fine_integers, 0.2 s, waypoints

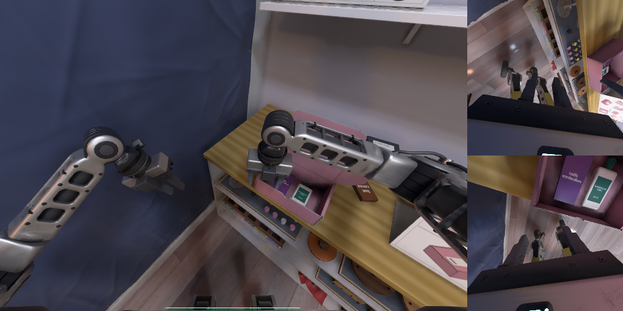R 378 -92 933, 0 0 -100, -17 -98 0, 69. L 355 173 940, 6 -40 -91, 16 -90 40, 30. Base. Head 0 48. Camera 119 0 1345, 67 0 -74, 0 -100 0
37844,-9154,93302,-31285,2725,-70,6939,35516,17306,94009,27160,2383,417,3006,0,0,0,2,8372

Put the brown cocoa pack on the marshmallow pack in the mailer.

37837,-9158,93302,-31295,2725,-70,6939,35504,17306,94026,27151,2385,440,3006,1179,-73,-1187,-1,8372
